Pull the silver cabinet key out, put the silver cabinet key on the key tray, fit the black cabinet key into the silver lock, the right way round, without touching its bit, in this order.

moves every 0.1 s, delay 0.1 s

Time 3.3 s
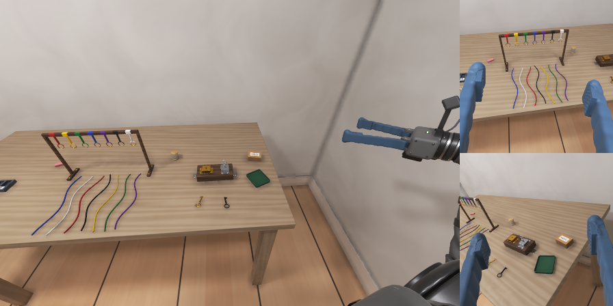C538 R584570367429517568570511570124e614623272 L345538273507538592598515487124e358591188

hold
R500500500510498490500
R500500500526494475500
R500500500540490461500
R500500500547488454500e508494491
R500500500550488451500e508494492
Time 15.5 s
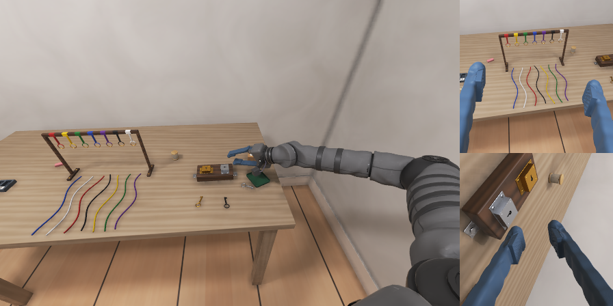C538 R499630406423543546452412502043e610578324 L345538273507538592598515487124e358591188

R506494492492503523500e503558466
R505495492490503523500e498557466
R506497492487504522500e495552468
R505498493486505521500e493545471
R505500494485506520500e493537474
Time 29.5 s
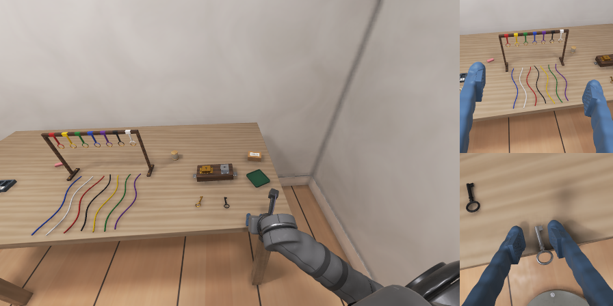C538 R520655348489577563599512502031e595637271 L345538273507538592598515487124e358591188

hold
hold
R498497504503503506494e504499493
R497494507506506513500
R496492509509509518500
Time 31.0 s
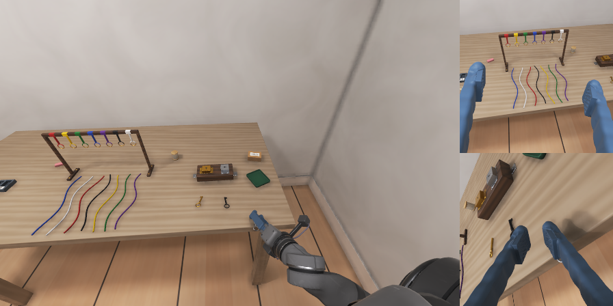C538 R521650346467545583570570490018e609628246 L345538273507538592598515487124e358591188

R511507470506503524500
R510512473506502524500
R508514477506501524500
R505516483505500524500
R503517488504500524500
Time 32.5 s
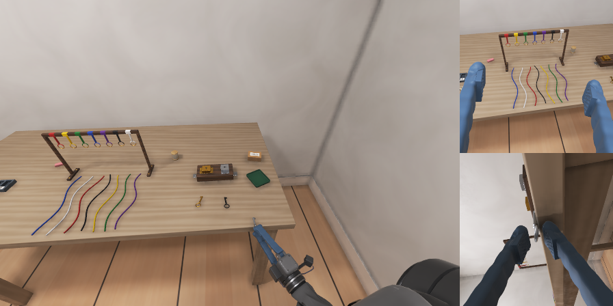C538 R521659341450500587500600500018e575632208 L345538273507538592598515487124e358591188

hold
R500500501500500500483
hold
hold
hold
hold
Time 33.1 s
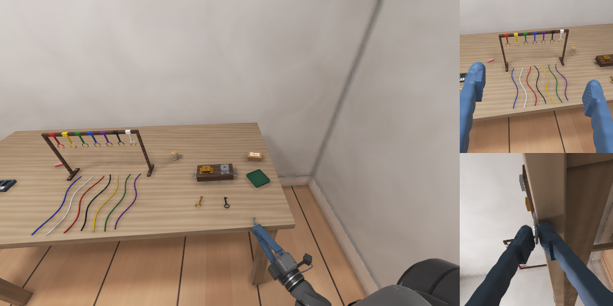C538 R521659341450500587500600500002e575632209 L345538273507538592598515487124e358591188

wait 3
R500488499
R500476500500500499500
R501467504500500495500
R502466511501501491500
R503470519502501485500
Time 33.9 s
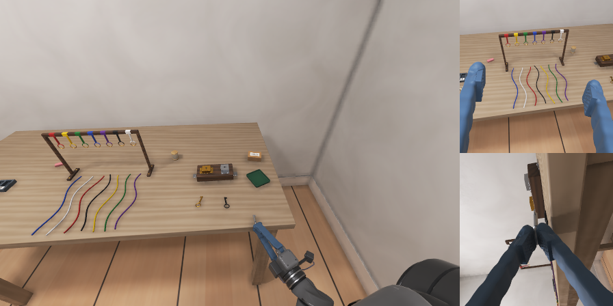C538 R521654342451501587501600500002e579631209 L345538273507538592598515487124e358591188

R504477526503502480500
R505482530503502477500
R506487531502501476500
R506491531501501475500
R507494531501500475500
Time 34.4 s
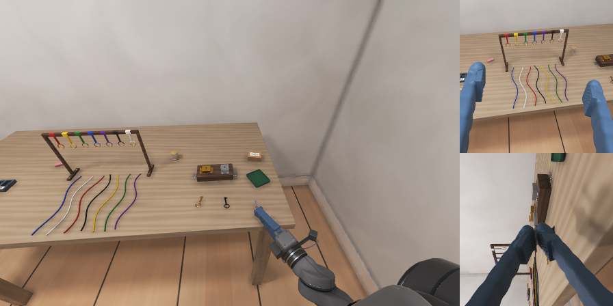C538 R522644353454512588530595503002e606628233 L345538273507538592598515487124e358591188

R507496531501500475500
R507497531501499475500
R507498531501498474500
R506499531500498474500
R507500531500497475500
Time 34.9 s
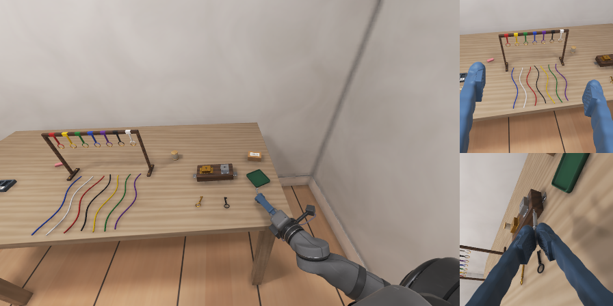C538 R525642365459525588561579506002e619620261 L345538273507538592598515487124e358591188

R506501531499497475500
R507502531499496475500
R507502531499495475500
R507503531499495475500
R507504531498494475500
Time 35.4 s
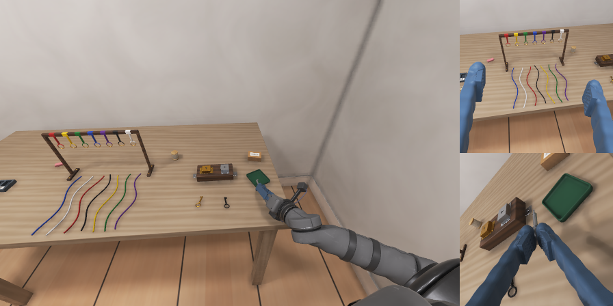C538 R527643376465537586582556509002e622613278 L345538273507538592598515487124e358591188

R506505531498494476500
R506506531498493476500
R506506531497492477500
R506506531497492477500
R507507531497491477500
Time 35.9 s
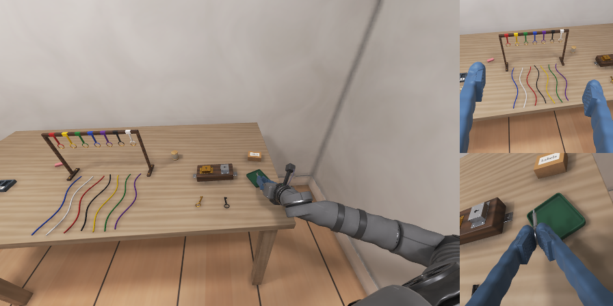C538 R529645390473550582596523517002e619605297 L345538273507538592598515487124e358591188

R506507528497492478500
R505505521498494484500
hold
R501501504499499496500
hold
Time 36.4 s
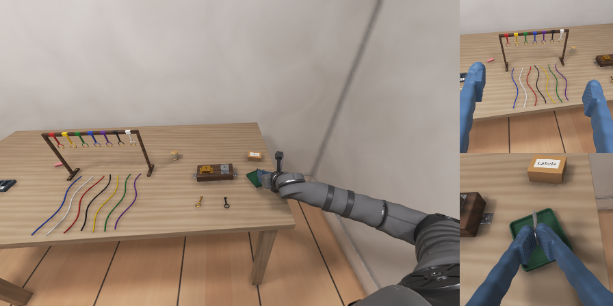C538 R531648399479558579597501525002e616602304 L345538273507538592598515487124e358591188

hold
hold
R500511502
R499521503
R499525503
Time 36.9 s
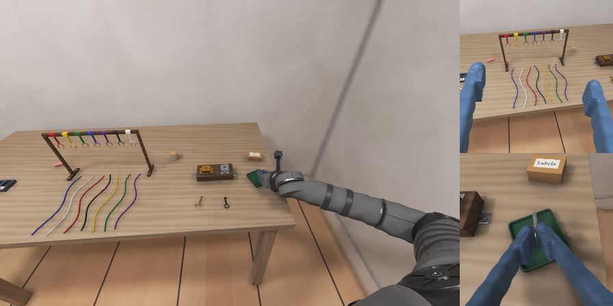C538 R531648400480559578597500525002e615602305 L345538273507538592598515487124e358591188

R500521501500500500514
R500513500
hold
hold
R500501500
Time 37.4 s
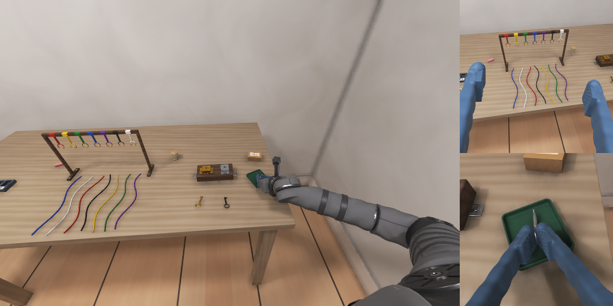C538 R531656400479559578597500525018e614606304 L345538273507538592598515487124e358591188

hold
hold
hold
hold
R501494497500500500508
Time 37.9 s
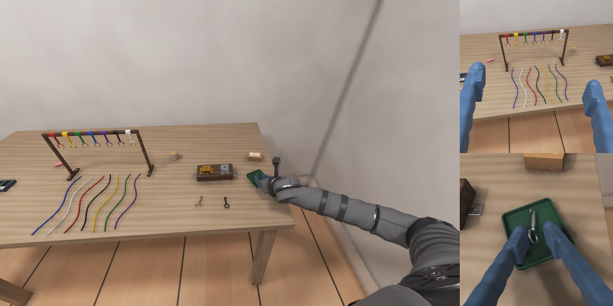C538 R531656400479559578597500525020e614606304 L345538273507538592598515487124e358591188

R502487493e506495497
R503478488e510490496
R500473482499500500523e510489497
R489477474496501499500
R475486466493501498500
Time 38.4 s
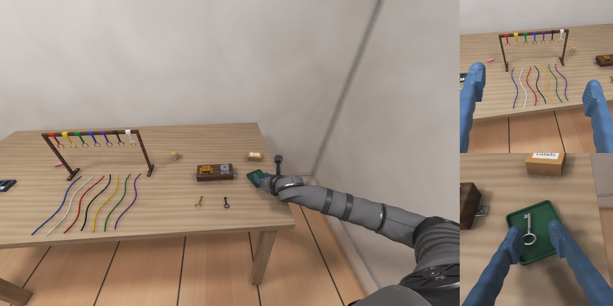C538 R532650397479559578597500525043e616603303 L345538273507538592598515487124e358591188

R463497460490502498500
R457504457489503498500
R454507457488503498500
R453508457488503497500
R452508457488503497500
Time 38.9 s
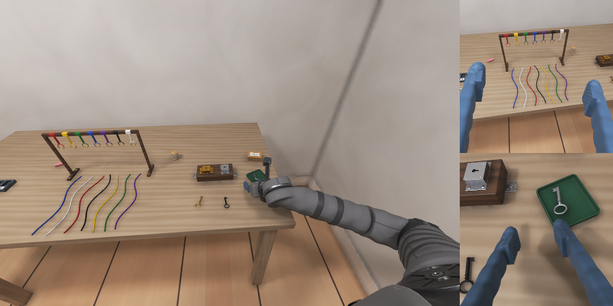C538 R517648380483570570598501522044e604614306 L345538273507538592598515487124e358591188

R453508456488504497500
R453508456488504497500e436538501
R455508458488504497500e436535497
R468505470e452525496
R482502483
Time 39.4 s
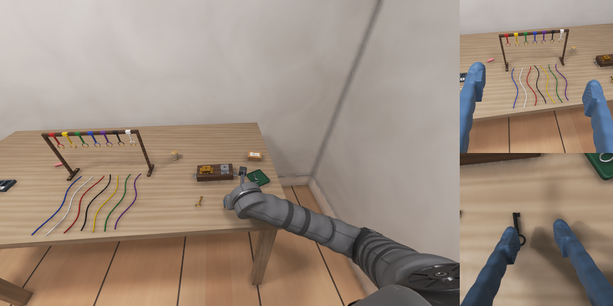C538 R500652364489580559598501517044e584626307 L345538273507538592598515487124e358591188

hold
hold
R499501500
hold
hold
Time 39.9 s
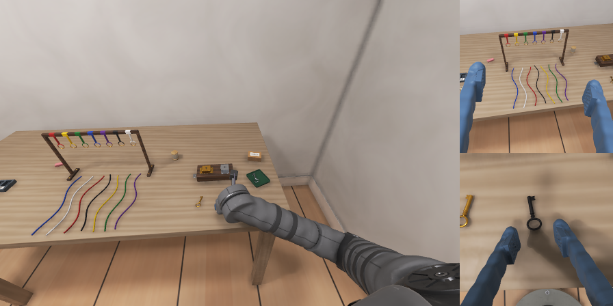C538 R495652360491582556599500516044e577629306 L345538273507538592598515487124e358591188

R500500500
R500500501500500500465
R498500510500498500500
R495501521499497500500
R493502531499496500500
R491504534499495500500
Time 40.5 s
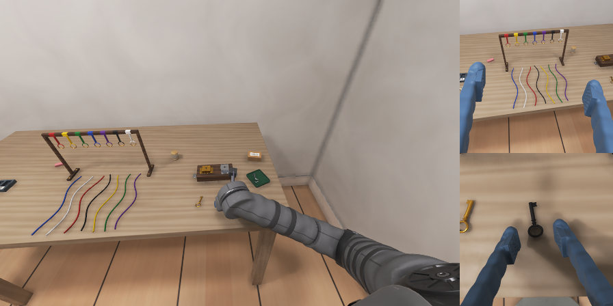C538 R494652363490582556598500518037e577628308 L345538273507538592598515487124e358591188

R493509527
R496516517
R498518508
R500515503
R500510501
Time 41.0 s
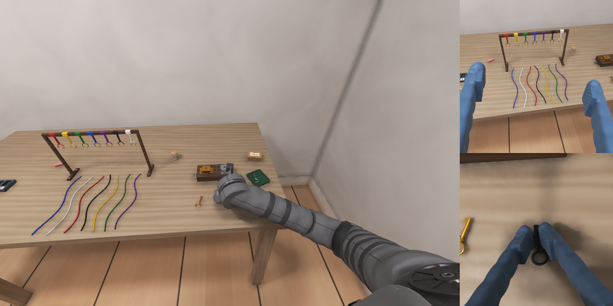C538 R492658372488583555598500521008e577625312 L345538273507538592598515487124e358591188

hold
hold
hold
R502501493
R503501485
R505501475
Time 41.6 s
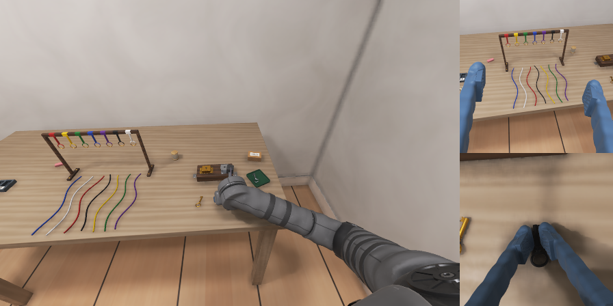C538 R492659372488583555598500522008e578625312 L345538273507538592598515487124e358591188

R506501469
R507501468499502500500e505511482
R506501470500505500500
R504501475500512500500
R502501481501517500500
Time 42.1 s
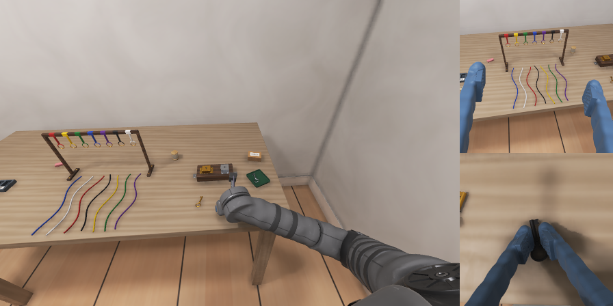C538 R495659361488583555598500520008e580628306 L345538273507538592598515487124e358591188

R501501485500521500500
R500501487500523499500
R499501488499524499500
R498501488498525500500
R497501488498525500500
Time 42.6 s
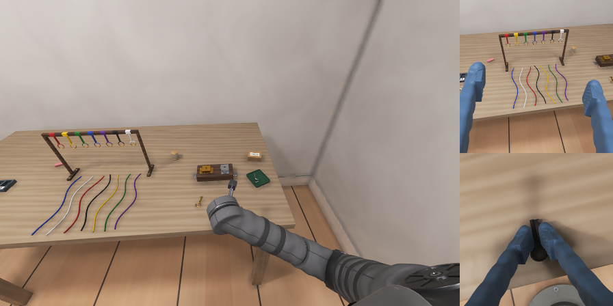C538 R495659355503583556600500493008e567638297 L345538273507538592598515487124e358591188

R496501488498525500500
R495501489498524500500
R495501489498523501500e441508462
R497501492498517500500
hold
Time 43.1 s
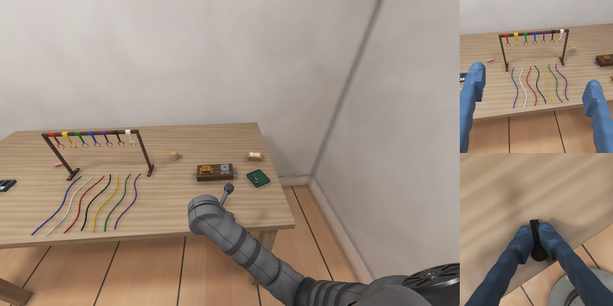C538 R494659351520584550592501461008e544644282 L345538273507538592598515487124e358591188

hold
hold
hold
hold
R496501493e496501492
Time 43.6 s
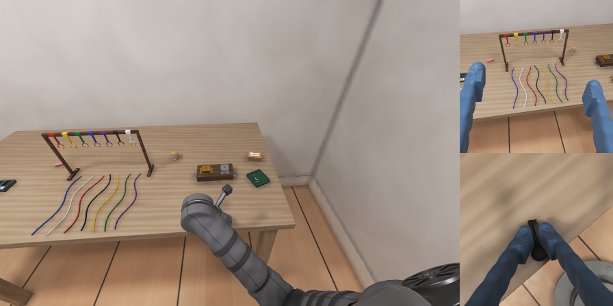C538 R493659349525585547588500453008e537644278 L345538273507538592598515487124e358591188

R493501487e491502484
R490501482e488502479
R491500483500500500513e488502479
R493500487
hold
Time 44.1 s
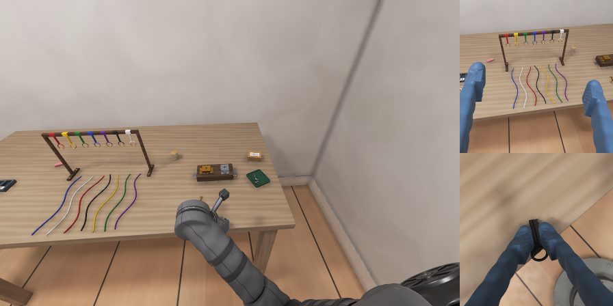C538 R491659344525585547588500453008e534645272 L345538273507538592598515487124e358591188

hold
hold
R499496500
R499491499501500501515e492499494
R497489494505502503500e496501487
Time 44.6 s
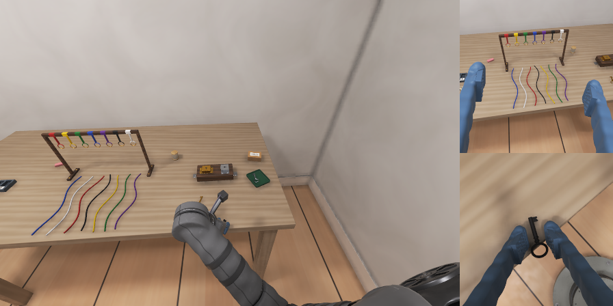C538 R490658343525585547588500453027e532645270 L345538273507538592598515487124e358591188

R495490487509504506500e504503482
R492493482513506508500e515505482
R491495480515507510500
R490497479517508510500
R491497478517508511500
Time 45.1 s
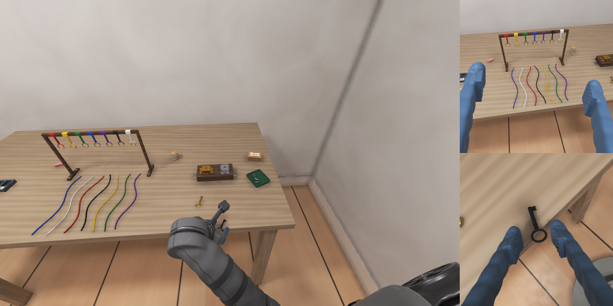C538 R487655337520578559583518448036e537647263 L345538273507538592598515487124e358591188

R491498478517508511500
R491498479515507510500
R493498485511505507500
R496499491506503504500
hold
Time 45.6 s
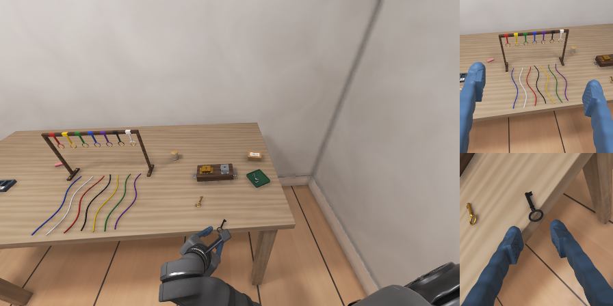C538 R484654330517568571576537446036e543648260 L345538273507538592598515487124e358591188

hold
hold
hold
R501501501505501505482
R502503502511503510500
R503504502515504514500
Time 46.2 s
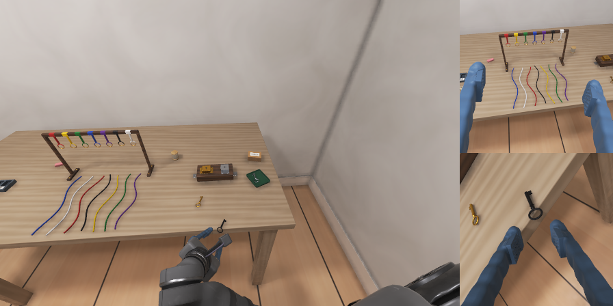C538 R484654329516566573574542447036e545648260 L345538273507538592598515487124e358591188

R503504502517504515500
R503504502517503516500
R504504502516503517500
R504505502516502517500e535496514
R504504501516502517500e532495513
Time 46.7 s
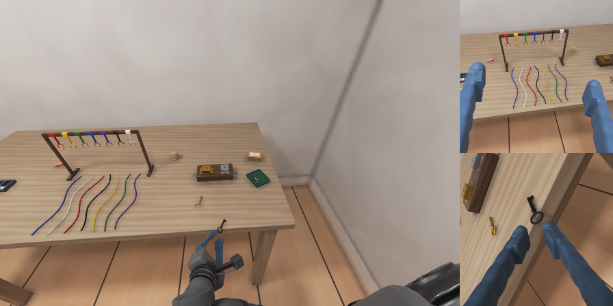C538 R486656330507549587557570457018e561648265 L345538273507538592598515487124e358591188

R503504501516501518500
R503504501515500518500
R503504501515499519500
R504504501514499519500
R504504501514498519500
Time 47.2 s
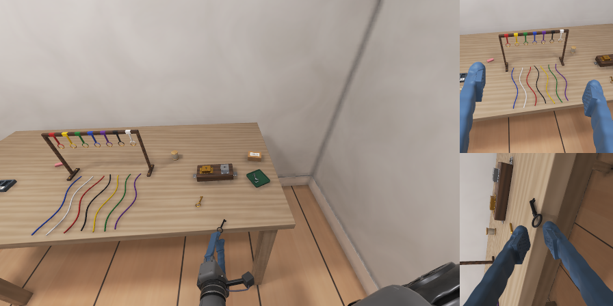C538 R487657331498531595538588472018e570646269 L345538273507538592598515487124e358591188

R504504501514498519500
R503504501514497519500
R503504501513496519500
R503504504513495518500
R502504508512495517500e510495512
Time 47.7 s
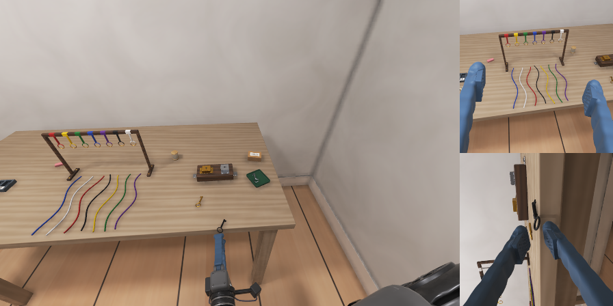C538 R489659331488509599511599492018e579643271 L345538273507538592598515487124e358591188

R500503515508497512500
R498502521504498507500
R498500522
R498500518
hold
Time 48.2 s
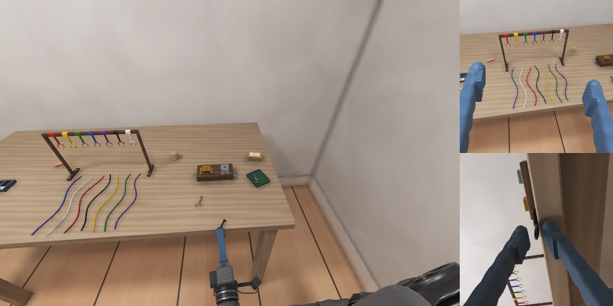C538 R488660338485500599500600500018e580642276 L345538273507538592598515487124e358591188

R499500505500500500500
hold
R500500501500500500482
hold
hold
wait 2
